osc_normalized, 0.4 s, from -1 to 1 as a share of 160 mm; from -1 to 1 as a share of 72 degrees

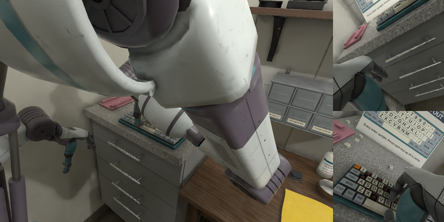R 451 -15 908, -8 3 -100, 93 -35 -8, 9, tips 24 37 133, 26 80 135, 9 54 90. L 292 200 782, 2 2 -100, -100 1 -2, 119, tips 22 14 152, 30 -130 154, 6 -130 154. Base. Camera -162 -305 1332, 84 28 -47, 35 -93 7

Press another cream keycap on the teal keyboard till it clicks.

[-0.048, 0.016, -0.049, 0.013, 0.031, 0.000, 0.84, 0.000, 0.000, 0.000, 0.000, 0.000, 0.000, 0.000, 0.000, 0.010, 0.000, 0.000, 0.000, 0.000, 0.000, 0.000, -1.00, 0.000, 0.000, 0.000, 0.000, 0.000, 0.000, 0.000, 0.000, 0.000, 0.000, 0.000, 0.000]
